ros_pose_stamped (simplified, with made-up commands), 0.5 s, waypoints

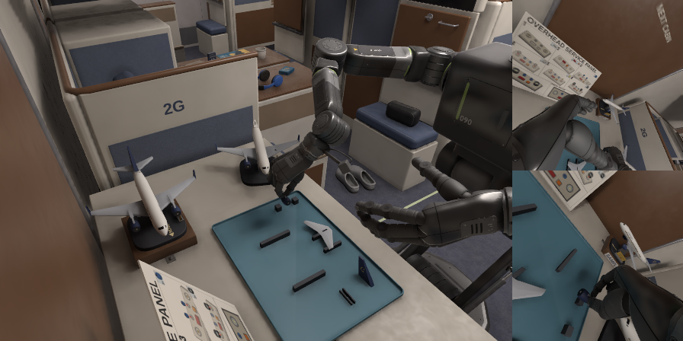R 584 -154 85, 3 -29 -96, 100 6 1, 0, tips 22 41 124, 22 55 124, 6 40 64, -11 48 117, -20 38 54. L 592 194 366, 7 -98 -16, -93 -13 34, 96, tips 15 12 123, 21 -106 124, 4 -106 125, -13 -107 122, -28 -104 102. Base. Camera 928 464 694, -31 -73 -60, -91 41 -3
right_pose: {position: {x: 0.5840, y: -0.1538, z: 0.0851}, orientation: {x: 0.680, y: 0.718, z: -0.096, w: 0.110}}
right_gripper: {position: 0.0000}
right_thumb: {thumb_x: 0.0220, thumb_y: 0.0410, thumb_z: 0.1241}
right_index: {index_x: 0.0216, index_y: 0.0555, index_z: 0.1237}
right_middle: {middle_x: 0.0055, middle_y: 0.0403, middle_z: 0.0636}
right_ring: {ring_x: -0.0113, ring_y: 0.0482, ring_z: 0.1166}
right_little: {little_x: -0.0205, little_y: 0.0380, little_z: 0.0542}
left_pose: {position: {x: 0.5916, y: 0.1939, z: 0.3658}, orientation: {x: 0.641, y: -0.414, z: 0.390, w: 0.516}}
left_gripper: {position: 0.0960}
left_thumb: {thumb_x: 0.0151, thumb_y: 0.0120, thumb_z: 0.1231}
left_index: {index_x: 0.0211, index_y: -0.1056, index_z: 0.1242}
left_middle: {middle_x: 0.0040, middle_y: -0.1062, middle_z: 0.1253}
left_ring: {ring_x: -0.0125, ring_y: -0.1069, ring_z: 0.1215}
left_little: {little_x: -0.0281, little_y: -0.1044, little_z: 0.1022}
base: {forward: 0.0000, left: 0.0000, turn_left: 0.000}

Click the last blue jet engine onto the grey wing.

right_pose: {position: {x: 0.5738, y: -0.1768, z: 0.1203}, orientation: {x: 0.696, y: 0.705, z: -0.088, w: 0.101}}
right_thumb: {thumb_x: 0.0231, thumb_y: 0.0530, thumb_z: 0.1196}
right_index: {index_x: 0.0203, index_y: 0.0475, index_z: 0.1198}
right_middle: {middle_x: 0.0055, middle_y: 0.0400, middle_z: 0.0642}
right_ring: {ring_x: -0.0114, ring_y: 0.0485, ring_z: 0.1168}
right_little: {little_x: -0.0204, little_y: 0.0380, little_z: 0.0542}
left_pose: {position: {x: 0.5919, y: 0.1942, z: 0.3657}, orientation: {x: 0.641, y: -0.414, z: 0.390, w: 0.515}}
left_thumb: {thumb_x: 0.0150, thumb_y: 0.0119, thumb_z: 0.1231}
